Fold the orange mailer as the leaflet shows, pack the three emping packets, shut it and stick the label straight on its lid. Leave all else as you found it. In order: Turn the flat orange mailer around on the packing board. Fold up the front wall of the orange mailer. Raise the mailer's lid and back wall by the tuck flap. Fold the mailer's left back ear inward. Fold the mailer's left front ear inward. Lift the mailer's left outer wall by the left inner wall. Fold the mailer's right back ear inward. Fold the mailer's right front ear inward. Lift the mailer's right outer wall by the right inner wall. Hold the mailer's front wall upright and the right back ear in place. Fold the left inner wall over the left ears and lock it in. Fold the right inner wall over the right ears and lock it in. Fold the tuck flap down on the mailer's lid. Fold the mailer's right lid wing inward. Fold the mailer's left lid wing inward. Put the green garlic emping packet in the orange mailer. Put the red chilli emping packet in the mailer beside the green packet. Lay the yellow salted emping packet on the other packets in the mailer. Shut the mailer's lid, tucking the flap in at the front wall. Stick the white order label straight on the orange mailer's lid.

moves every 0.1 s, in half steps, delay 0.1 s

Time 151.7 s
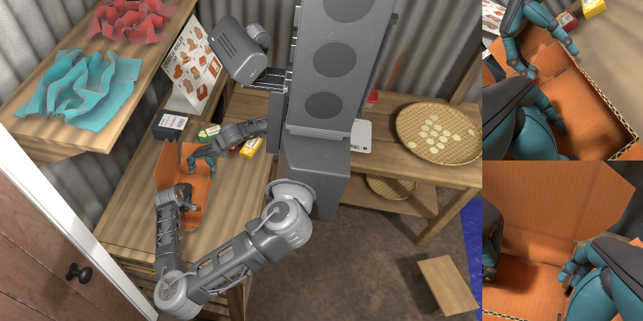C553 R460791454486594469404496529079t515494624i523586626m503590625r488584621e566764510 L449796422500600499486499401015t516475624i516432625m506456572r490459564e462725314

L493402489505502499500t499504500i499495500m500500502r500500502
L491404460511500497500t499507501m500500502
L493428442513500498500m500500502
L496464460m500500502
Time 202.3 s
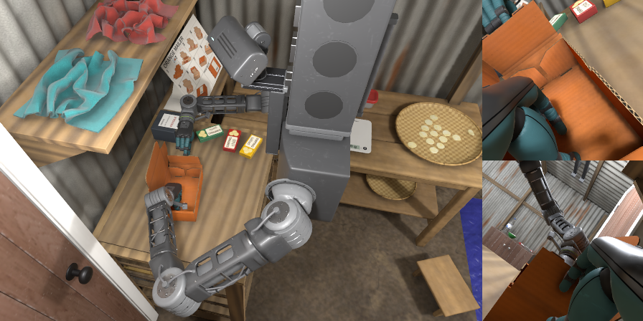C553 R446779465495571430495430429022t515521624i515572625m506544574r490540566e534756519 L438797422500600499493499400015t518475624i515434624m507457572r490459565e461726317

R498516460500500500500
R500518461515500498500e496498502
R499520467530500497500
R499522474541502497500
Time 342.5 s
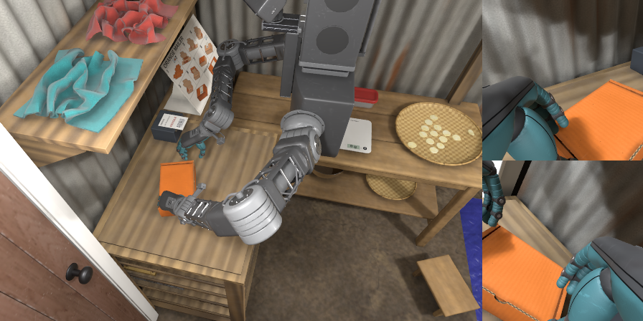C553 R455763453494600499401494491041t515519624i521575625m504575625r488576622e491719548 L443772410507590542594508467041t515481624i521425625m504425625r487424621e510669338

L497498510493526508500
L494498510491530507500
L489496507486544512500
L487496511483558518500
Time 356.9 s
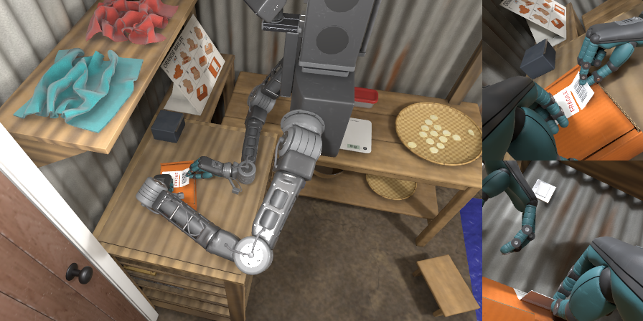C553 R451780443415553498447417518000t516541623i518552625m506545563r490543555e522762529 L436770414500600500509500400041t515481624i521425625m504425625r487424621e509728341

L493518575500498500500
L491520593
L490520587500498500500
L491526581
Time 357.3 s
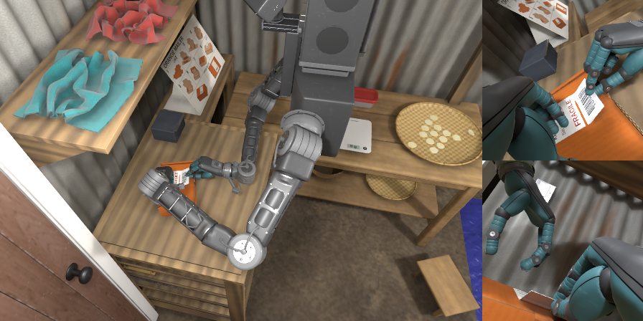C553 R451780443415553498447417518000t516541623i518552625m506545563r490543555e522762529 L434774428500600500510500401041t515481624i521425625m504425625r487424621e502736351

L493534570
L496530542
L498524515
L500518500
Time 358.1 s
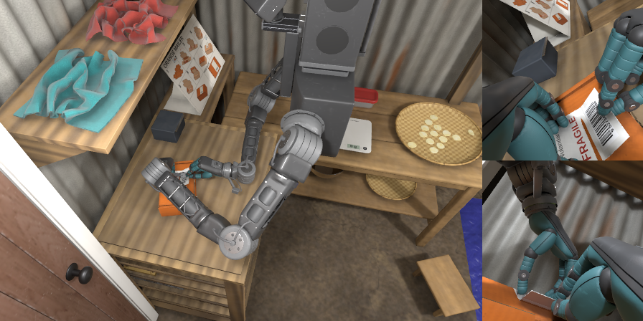C553 R450780443415553498447417518000t516541623i518552625m506545563r490543555e522762529 L432781440500600500511500401041t515481624i521425625m504426625r487424621e499741358

Rt504510497 Lt499500500
Rt503507498i500494498 Lm500499501
R500500500t501503499i500498499
R500498500t500499500i500501500
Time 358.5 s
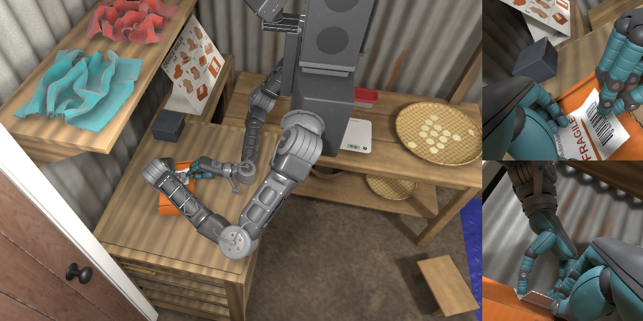C553 R451780443415553498447417518000t516541624i517552625m506545563r490543555e522762529 L432781440500600500511500401042t515482624i521425625m504425625r487424621e499741358

R498494499t500497500i500503500
R498490499t500495500i500505500
R498488499t500487500i499513500m500499505r500498504
R500490500t500486500i498511500m500500505r500497506
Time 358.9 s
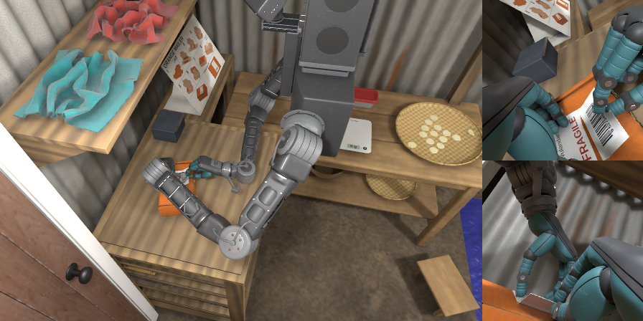C553 R450778443415553498447417518000t515536624i517556625m506545563r490543556e522762529 L432781440500600500511500401042t515482624i521425625m504425625r487424621e499741358

R503490499t500487500m500498506r500497507 Lm500498501
R505492499m500500506r500499506
R510492499t501496499i499501500m500500505r500500504
R514494499
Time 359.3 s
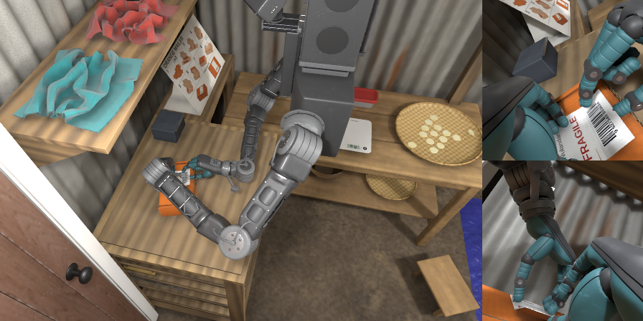C553 R450777443415553498448417518019t515521624i515566625m507543572r490540565e522762529 L432781441500600500511500401042t516482624i521425625m504425625r487424621e499741358

R522494499t501500500m500500502r500500501e500498504 Lt498499500
R528494500t501502500r500500501
R533494503t500504500 Lm499498501
R536494510t500506500
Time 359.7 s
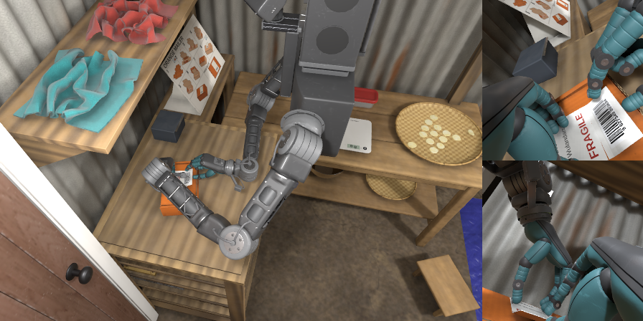C553 R455775443415553498447417518018t516522624i515566625m507543574r490540566e523762530 L433781441500600500511500401041t515481624i521425625m504425625r487424621e499741358

R538488518
R540482531t499504500
R534474548
R524470561e503494562 Lt498500500
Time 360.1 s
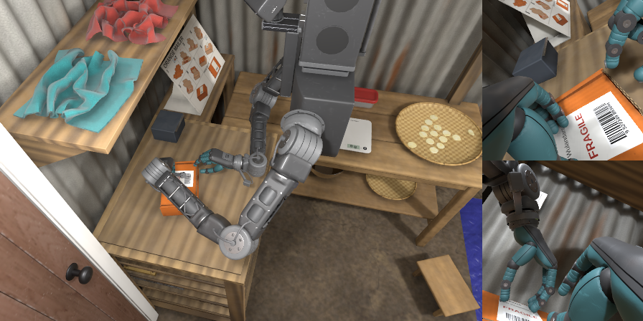C553 R463772450415553498447417518012t515527624i515566625m507543574r490540566e525764538 L433781441500600500511500401041t515481624i521425625m504425625r487424621e499741358

R511478544
hold
hold
R500500500
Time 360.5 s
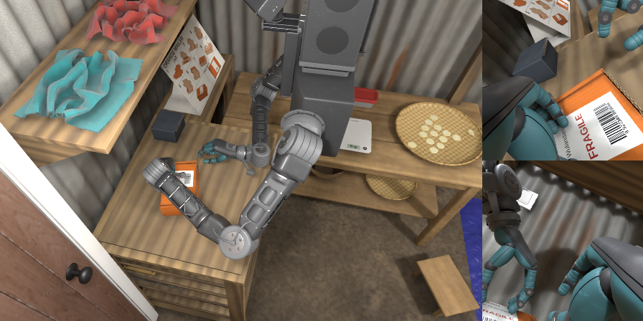C553 R464769455415553498447417518012t515528624i515566625m507543574r490540566e525763544 L433781441500600500511500401041t515481624i521425625m504425625r487424621e499741358

R501498503t500493500i500507500 L504508498m500498501
R502486515t500481500i500519500 L514496499500502500500
R504472528t500471500i500528500 L527486502500506500500
R504464540 L545480506t501501500
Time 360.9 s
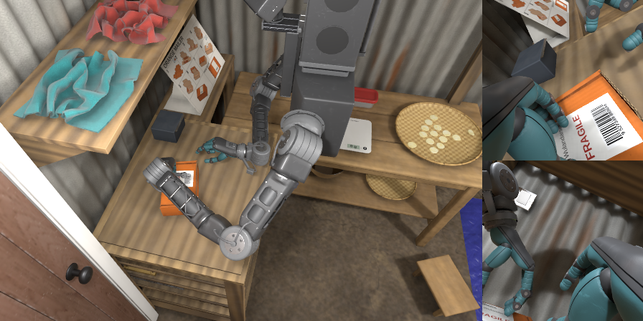C553 R465766458415553498447417518039t515510624i515585626m507543574r490540566e525762547 L435780441499600500509500400042t513481624i521425625m504423626r487424621e500741357

R502462543t500488500 L560482505m500501499
R504466537 L568498503
R504474528e495488527 L565510504t501500500m500501499
R502486515 L542518504
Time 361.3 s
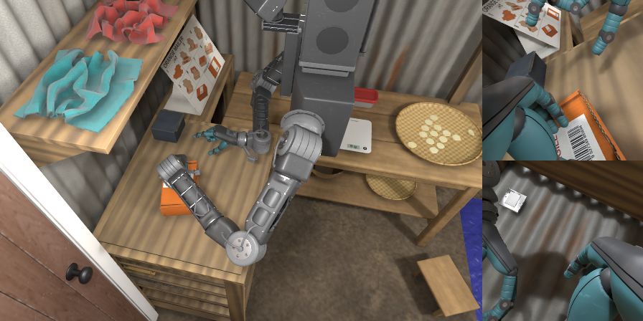C553 R465759466416553498447417518057t515498624i515596625m507543574r490540566e525760554 L448779442499600500508500400042t515482624i521425625m504424625r487424621e506739351

L515520502
L502518501
L500514500
hold
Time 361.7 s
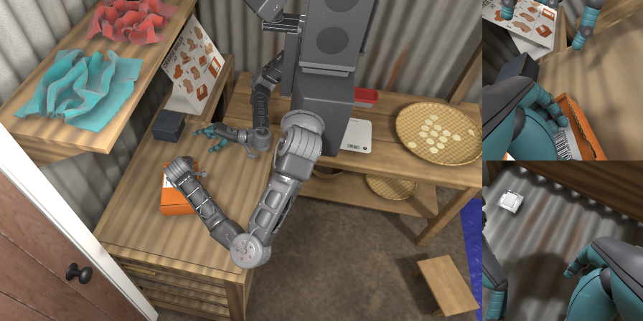C553 R465758467415553498447417518057t515498624i515596625m507543574r490540566e525759555 L450782442499600500508500400042t515482624i521425625m504424625r487424621e508740350

L501506498499500497500
L501492498
L500474496
L490448471e497466477
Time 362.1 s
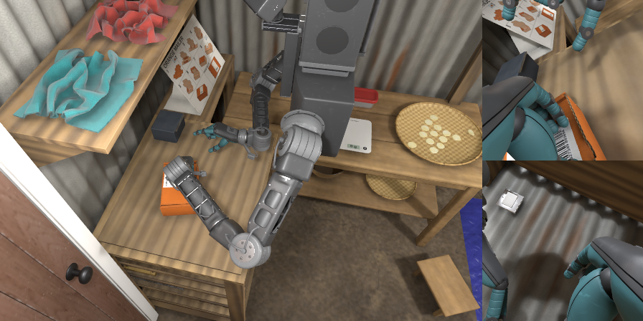C553 R465758467415553498447417518057t515498624i515596625m507543574r490540566e525759555 L451780442500600500508500400042t515482624i521425625m504424625r487424621e507739350

L479436438
L466444405
L457462388
L451476380
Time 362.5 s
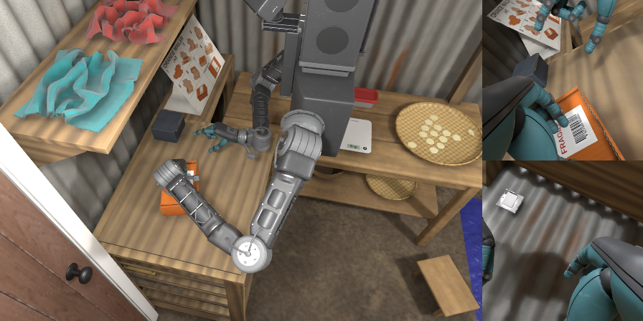C553 R465758467415553498447417518057t515498624i515596625m507543574r490540566e525759555 L444768424500600500508500400042t515482624i521425625m504424625r487424621e510727341

L454484386
L470492429
L488498474
hold
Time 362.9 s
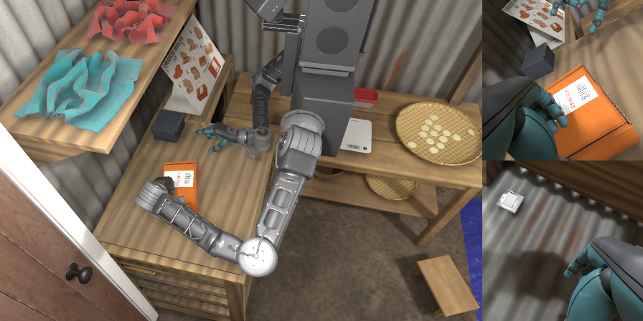C553 R465758467415553498447417518057t515498624i515596625m507543574r490540566e525759555 L438766408500600500508500400042t515482624i521425625m504424625r487424621e512722338

hold
L511490497t500506500i500493500m500494500r500494500
L522480494t500515500i500484500m500485500r500485500
L538472488i500486500r500486500
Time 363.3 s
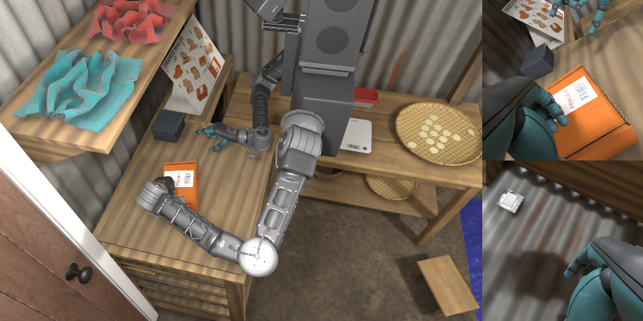C553 R465758467415553498447417518057t515498624i515596625m507543574r490540566e525759555 L440764408500600500508500400056t515488624i521417626m504418625r487417622e513719336

L548468486t500509500
L551470484
Re500500500 L548476486e526346476
L547480488e521332492
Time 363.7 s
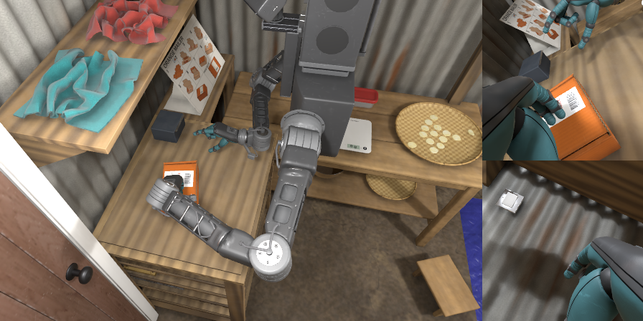C553 R465758467415553498447417518057t515498624i515596625m507543574r490540566e525759555 L450758405500600500508500400073t515497624i521409625m504410625r487409622e520696329

L544482484
R500500500 L540486484
L530492488
L520496493
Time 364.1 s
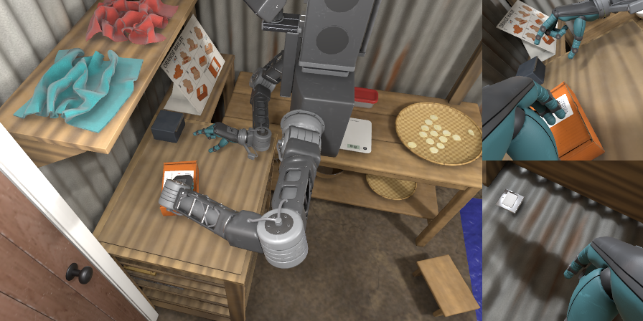C553 R465758467415553498447417518057t515498624i515596625m507543574r490540566e525759555 L458755402500600500508500400073t515497624i521409625m504410625r487409622e525674331

hold
hold
L500500500
hold
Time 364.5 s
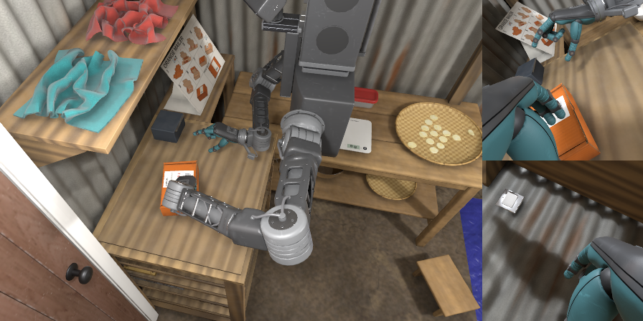C553 R465758467415553498447417518057t515498624i515596625m507543574r490540566e525759555 L459755402500600500508500400073t515497624i521409625m504410625r487409622e526673331

hold
hold
hold
hold
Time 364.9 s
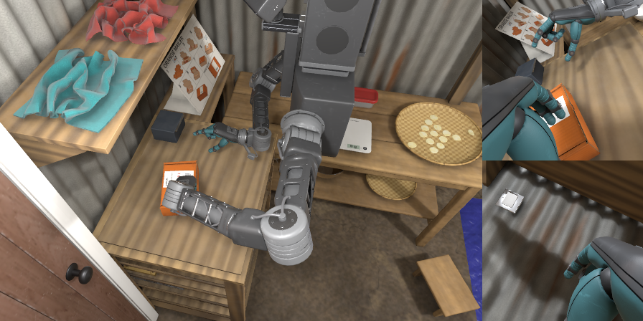C553 R465758467415553498447417518057t515498624i515596625m507543574r490540566e525759555 L459755402500600500508500400073t515497624i521409625m504410625r487409622e526673331

hold
hold
hold
hold
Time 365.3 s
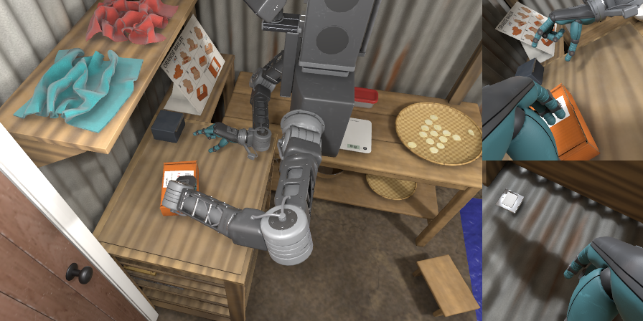C553 R465758467415553498447417518057t515498624i515596625m507543574r490540566e525759555 L459755402500600500508500400073t515497624i521409625m504410625r487409622e526673331

done
